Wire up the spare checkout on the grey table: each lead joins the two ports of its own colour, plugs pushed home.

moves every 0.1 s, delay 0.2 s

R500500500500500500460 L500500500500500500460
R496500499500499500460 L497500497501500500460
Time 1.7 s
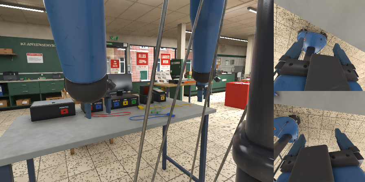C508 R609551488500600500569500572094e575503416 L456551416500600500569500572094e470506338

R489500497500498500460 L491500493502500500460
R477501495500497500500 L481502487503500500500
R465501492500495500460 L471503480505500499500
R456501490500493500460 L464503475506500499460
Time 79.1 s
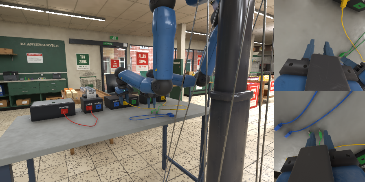C508 R526567505500600500403500526028e602515481 L478557504505591541585475546032e529518422

R500513500
R500518500
R500518501
R500514501
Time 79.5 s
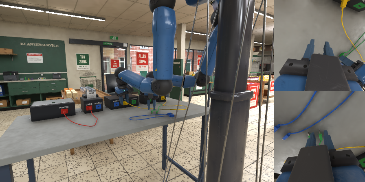C508 R526572505500600500403500526028e602515481 L478557504505591541585475546032e529518422

R500508500
hold
hold
R500500500500500500472
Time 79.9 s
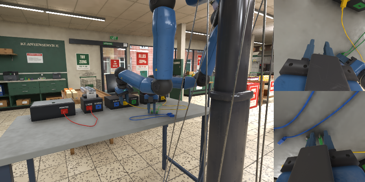C508 R526577505500600500403500526028e602515481 L478557504505591541585475546032e529518422

hold
hold
hold
hold
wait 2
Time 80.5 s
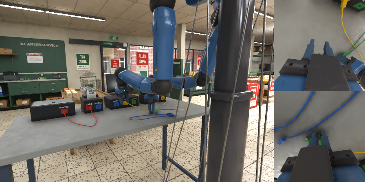C508 R526577505500600500403500526009e602515481 L478557504505591541585475546032e529518422

hold
R500494500
R500487500500501500500
R502481502500504499500
R503480505499507497500
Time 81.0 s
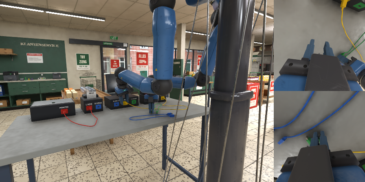C508 R526575505500600500403500526009e602515481 L478557504505591541585475546032e529518422

R504486509498511495500
R505493511498514494500
R506498512498516494500
R506498512497516494500
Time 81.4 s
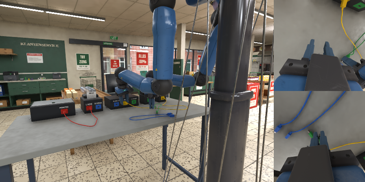C508 R528568508505600498408506539009e599514483 L478557504505591541585475546032e529518422

R506498512497516494500 L502500501500500499500
R505498512497516494500 L505500503
R506499511496516495500 L510499507501500499500
R505498511496516495500 L514499510502500498500
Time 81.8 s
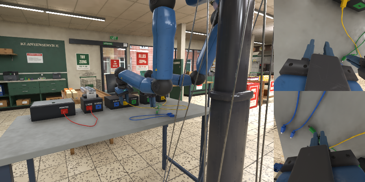C508 R530567513512599491421516560009e595512487 L479557504505591541585474546032e529518422

R505498511496517496500 L517499511502500498500
R505498511496517497500 L519500512501500498500
R505498511495516498500 L519499513501500497500
R504498511495516498500 L518499513502500497500
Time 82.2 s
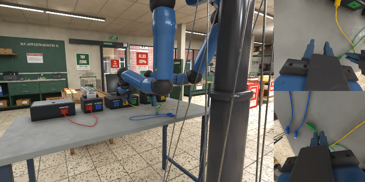C508 R533567518515597480441525577009e594511492 L486557508508590543584471546032e530517421

R503498511495517498500 L519499513502500497500
R503498511495517499500 L519500513502500497500
R503498511495516499500 L518499513502500497500
R504498511494516498500 L519499513
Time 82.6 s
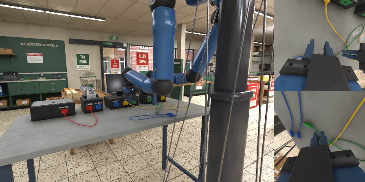C508 R535566523511594469463533587009e594510496 L494556514512589545582466545032e530517421

R504498511493516498500 L519499513501500498500
R503497511493516499500 L519499513502500497500
R503497511493516499500 L519499513502500497500
R503498511493516499500 L519499512502500497500
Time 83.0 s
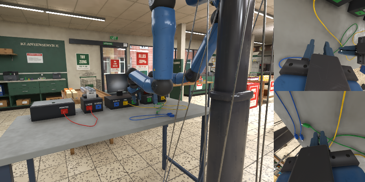C508 R536565528504591458486542590009e595509501 L503556520515587547581462545032e529517421

R503498511493516499500 L518499513502500497500
R503497511492515499500 L518499513502500497500
R502497512492515499500 L519499513502500498500
R502497512492515500500 L519499513502500498500
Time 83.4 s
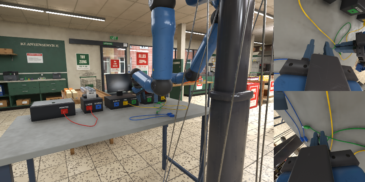C508 R538564533493585448508552585009e596508505 L511556525518585549579458544032e529518423

R502497512493515501500 L518499513501500497500
R502498512493516501500 L518499513501500497500
R502498512494516502500 L519499512502500497500
R502497512494516503500 L519499512502500497500
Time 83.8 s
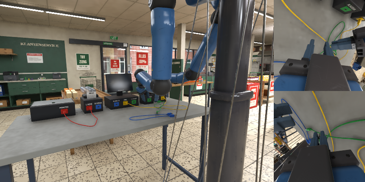C508 R539563539479578442527562574009e599507509 L520556531522583551577454543032e528517425

R502497512494516503500 L519499513502500498500
R501498513495516504500 L518499513502501498500
R501497514495517504500 L518499512501501497500
R501497514495516504500 L519499513502500497500
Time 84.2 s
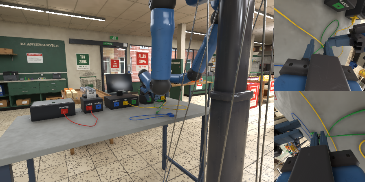C508 R540562544460571442541570559009e604508510 L529555536525581553576450542032e528517427

R502498514495516504500 L519499513502500497500
R502497514495516505500 L518499512502500498500
R501497514496516505500 L518499512501500498500
R501497512497514504500 L516499511501500497500
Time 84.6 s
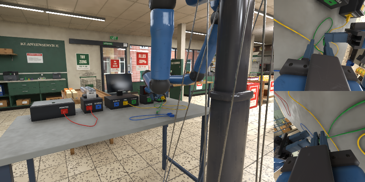C508 R541561551442564450549577542009e608510508 L537555542528579555573445540032e528517431

R501498509498511504500 L512499508
R501499506499507503500 L507500505501500499500
L503499503
R500499501500501500500 L501499500
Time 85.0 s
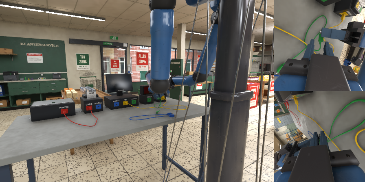C508 R541560556429558460550582529009e612511506 L544555546531577555572443540032e528517434

hold
hold
L501502502
L502505504
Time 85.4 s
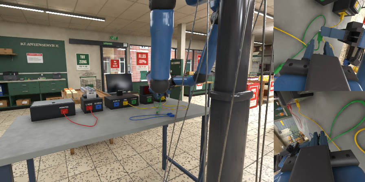C508 R541560556428557461550582528009e612511506 L544555546531577556572443540032e528517434

L504509507
L505511509500499500500
L504510507
L502506505
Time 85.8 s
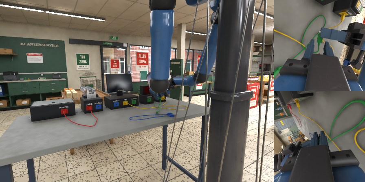C508 R541560556428557461550582528009e612511506 L546559549531577556571443540032e528517436

L501502502
hold
hold
L500500500501500500468
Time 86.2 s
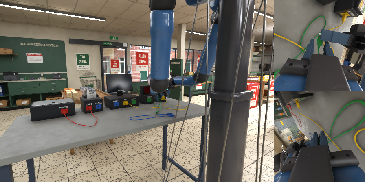C508 R541560556428557461550582528009e612511506 L547561550530577556571443540032e529516437

hold
hold
hold
L500500500
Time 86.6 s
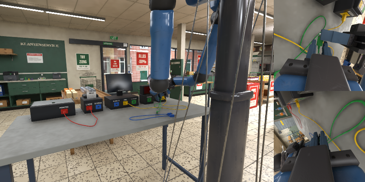C508 R541560556428557461550582528009e612511506 L547561550531577557571442540017e529516437

hold
hold
hold
R500500500500500500519
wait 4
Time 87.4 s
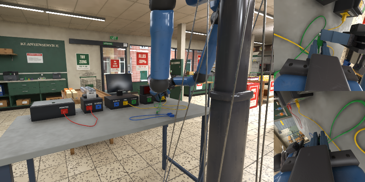C508 R541560556428557461550582528024e612511506 L547561550531577557571442540016e529516437

hold
R502497501
R507494503
R513491506500499499500
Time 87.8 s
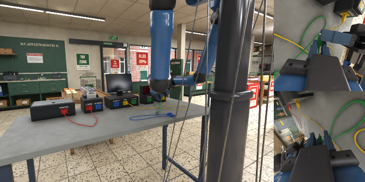C508 R542559556428557461550582528028e612511506 L547561550531577557571442540016e529516437

R519489508501497497500 L500500500499500501500
R520491507503494495500 L499501502499500502500
R520497504505492492500 L498502504498500504500
R518500502507491490500 L496503506496500506500
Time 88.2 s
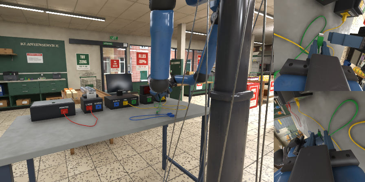C508 R549555559432561459552579532028e613511507 L546561551529577556572444540016e529516438

R518502501508490490500 L494504508495500508500
R518502501509489490500 L493505510494500509500
R519501502509489491500 L493505510494500510500
R519501502510490491500 L493504510494500510500
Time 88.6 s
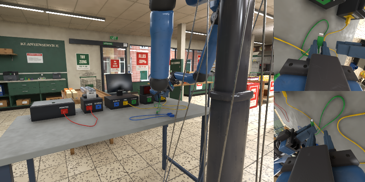C508 R558556559450576458558566549028e612510508 L544563554520584550578455544016e529515445

R518501503512491492500 L493505509494500510500
R518501503514492493500 L493504509494500510500
R518502502514491493500 L493504510494500509500
R517501503513490493500 L494504510494500509500
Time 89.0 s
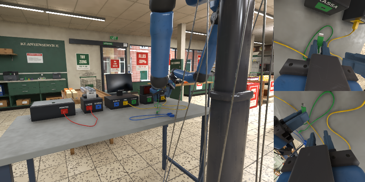C508 R566557561466588467557548567028e613512505 L541565559506590543584472547016e531512454

R517501504512490493500 L494504509494500510500
R518501504512490493500 L493504509494500510500
R518500503511489493500 L492504510495500509500
R518499503510489493500 L493504510496500508500
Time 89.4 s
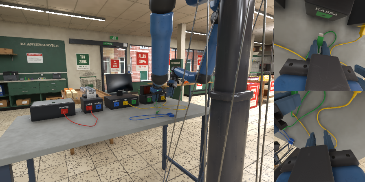C508 R574557562481596480550527583028e614514500 L538567563492594535587489548016e533508464

R518500502510489493500 L494503510497500506500
R517500503509489493500 L494502510498500503500
R516500503507490493500 L493502510
R513499502506492495500 L494502508
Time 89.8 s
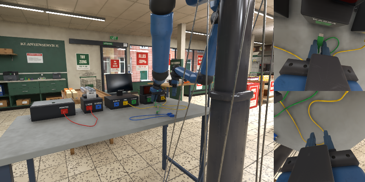C508 R582557563494600493536509593028e615515495 L536569568483594530587500549016e535503472

R509500501505495497500 L497501506
R505500501503497499500 L499500503
hold
hold
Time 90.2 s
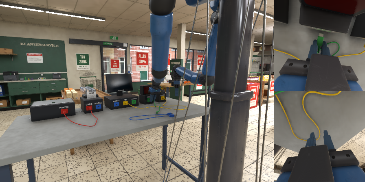C508 R586557564500600500528500596028e616516492 L534570571484594530587500549016e535501475

L500500500
hold
L499500501
L498500503500501500500
L497500504
